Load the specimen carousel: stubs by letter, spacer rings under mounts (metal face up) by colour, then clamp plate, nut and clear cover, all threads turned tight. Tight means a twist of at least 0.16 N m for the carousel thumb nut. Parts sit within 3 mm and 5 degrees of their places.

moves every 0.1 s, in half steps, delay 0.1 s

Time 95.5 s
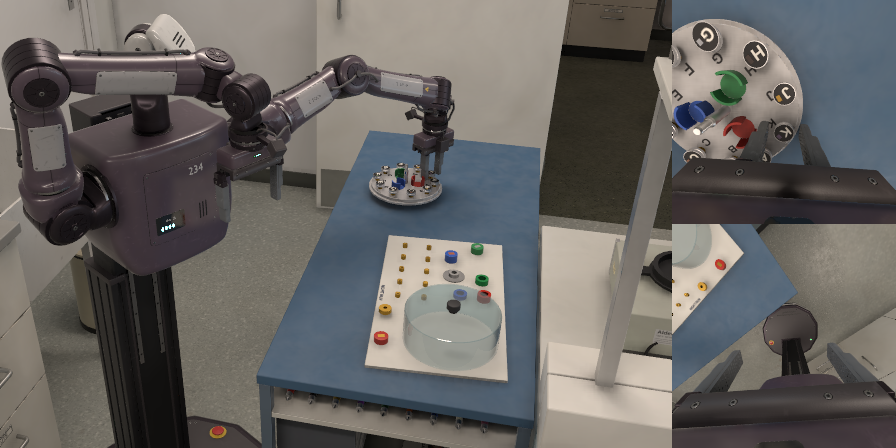C531 R464687577500600500430500429110e384614553 L570758753500600500579500561039e507668703

L501460462
L503470436500502500500
L505478414500504500500
L507486401500506500500
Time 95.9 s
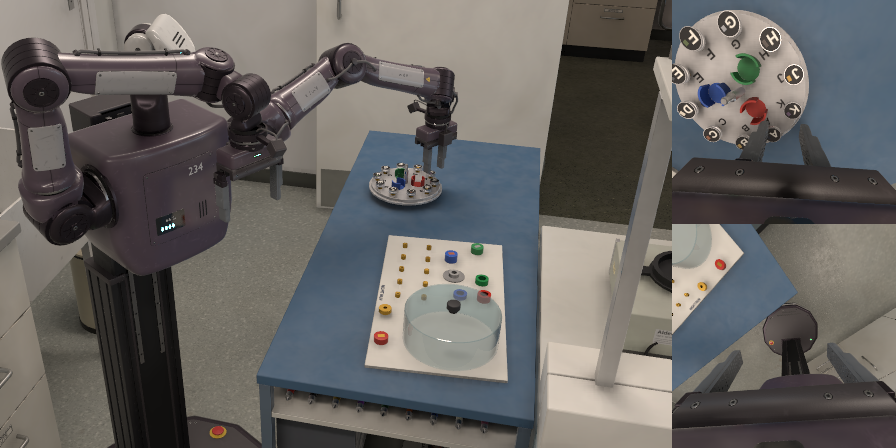C531 R464687577500600500430500429110e384614553 L571750743500600500580500560039e504659703

L508490397e493468487
L508494397500504500500
L508498397500506500500
L509500395
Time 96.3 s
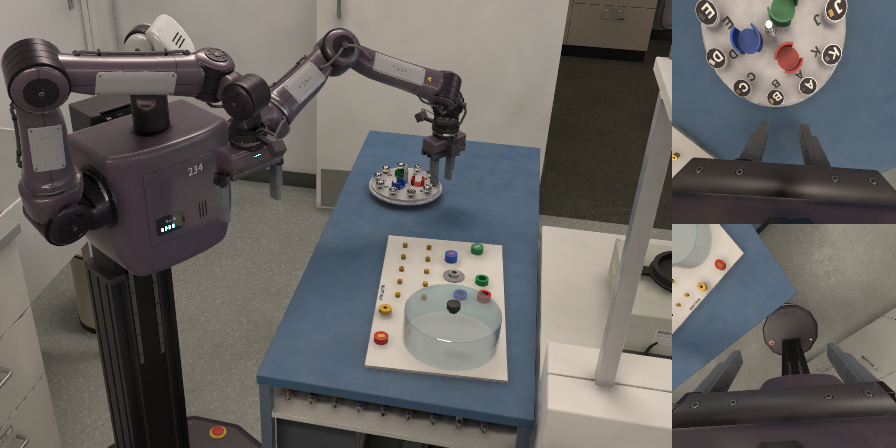C531 R464687577500600500430500429110e384614553 L574749720500600501582499557039e502653701

L509500398499504501500
L509502398499506501500
L508504397
L509504395499504499500
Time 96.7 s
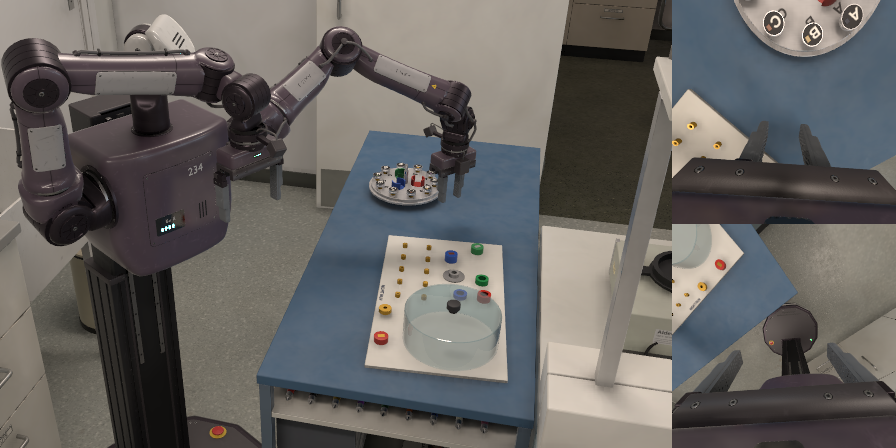C531 R464687577500600500430500429110e384614553 L576749700499600501584500555039e504652698

L509504398499506499500
L509506398
L509506398500504500500e535504458
L509506398500506500500e534500450
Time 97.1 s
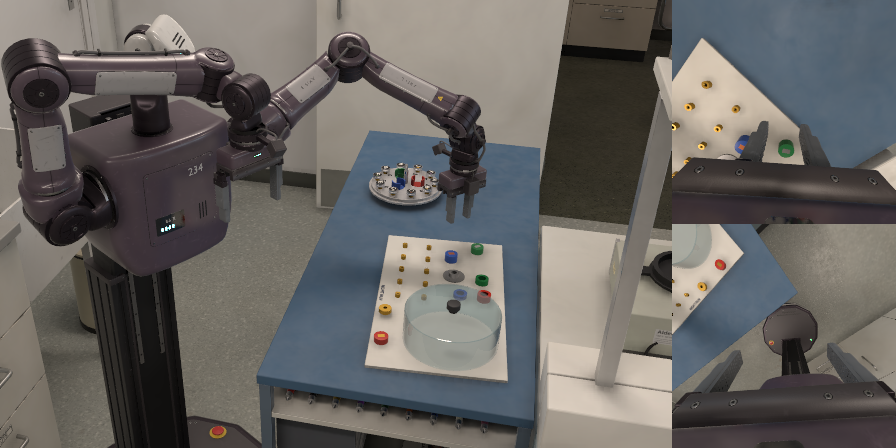C531 R464687577500600500430500429110e384614553 L579751677500600500585500552039e510655693

L509506395499506499500e534500444
L509508395499504499500
L509506398499504499500
L509508398497504500500
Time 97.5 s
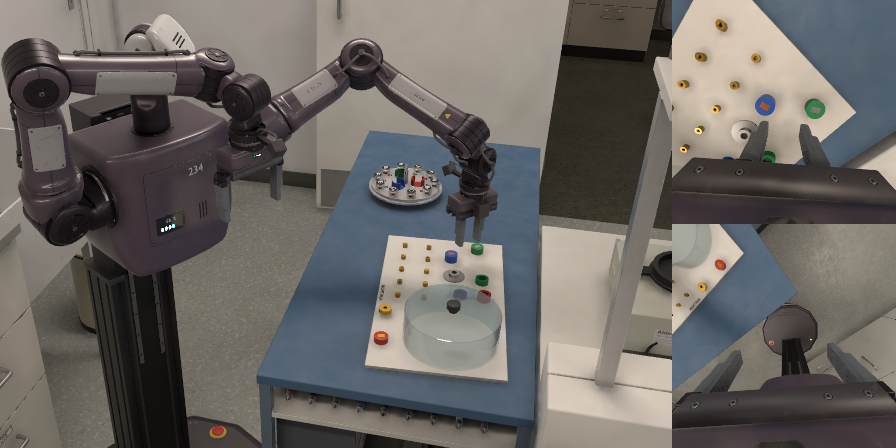C531 R464687577500600500430500429110e384614553 L582753651500600501587500548039e518654678

L509508398497506500500
L508510402500506500500
L507510407
L506508422499504499500
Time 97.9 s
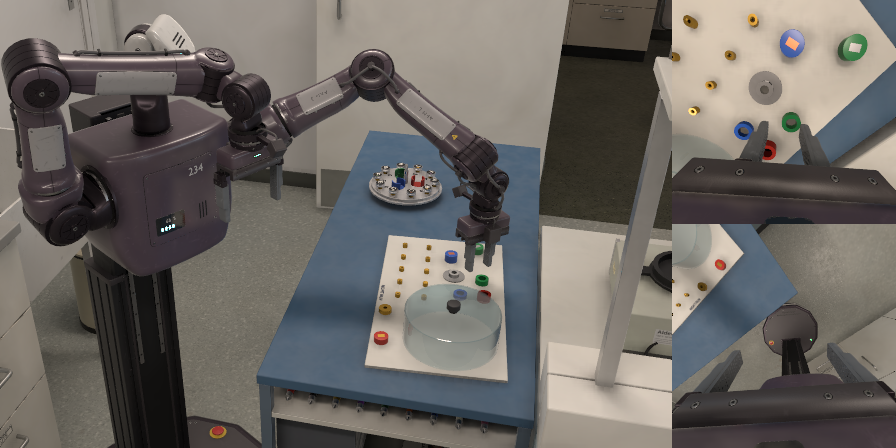C531 R464687577500600500430500429110e384614553 L585756629500600501589500545039e523656661

L505506443
L502504469
L498500487
hold
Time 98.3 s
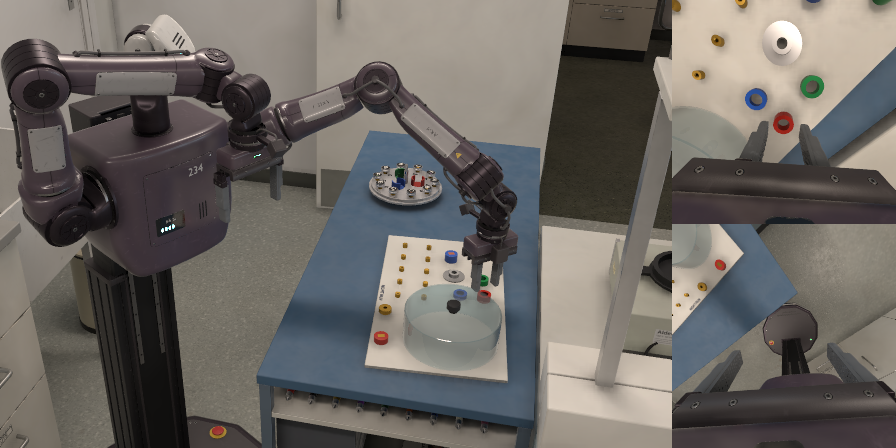C531 R464687577500600500430500429110e384614553 L586758618500600500590500544039e525657655

hold
hold
hold
hold
L497496503
